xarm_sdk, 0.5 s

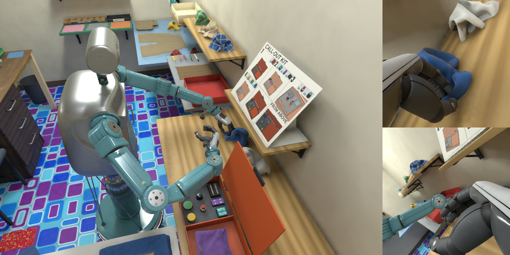R 473 -137 240, -46 88 -10, 89 46 0, 39, tips 15 20 124, 21 74 125, 4 74 125. L 684 43 15, 15 -14 -98, -72 66 -21, 8, tips 16 -39 121, 21 -60 123, 4 -65 124. Base. Camera 234 -949 1012, 17 73 -66, 97 -23 0
right.set_servo_cartesian([472.6, -137.4, 240.2, -179.3, -84.1, 117.0])
right.set_gripper_position(347)
right.move_thumb(14.8, 20.0, 124.0)
right.move_index(21.4, 74.3, 125.3)
right.move_middle(4.0, 74.0, 125.4)
left.set_servo_cartesian([684.1, 42.9, 15.4, -168.1, -0.3, -132.4])
left.set_gripper_position(72)
left.move_thumb(16.1, -39.4, 121.1)
left.move_index(21.0, -60.3, 123.3)
left.move_middle(4.2, -64.9, 123.7)
base.move(0.0, 0.0, 0.0)

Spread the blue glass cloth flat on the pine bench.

right.set_servo_cartesian([472.6, -137.5, 240.2, -178.5, -84.0, 116.1])
right.set_gripper_position(349)
right.move_thumb(14.9, 20.4, 124.1)
right.move_index(21.4, 73.6, 125.3)
right.move_middle(4.1, 73.5, 125.4)
left.set_servo_cartesian([684.7, 42.3, 10.9, -168.0, -0.3, -132.4])
left.set_gripper_position(143)
left.move_thumb(15.7, -33.1, 123.6)
left.move_index(21.0, -63.3, 124.3)
left.move_middle(4.2, -64.2, 124.9)
base.move(0.0, -0.1, 0.0)
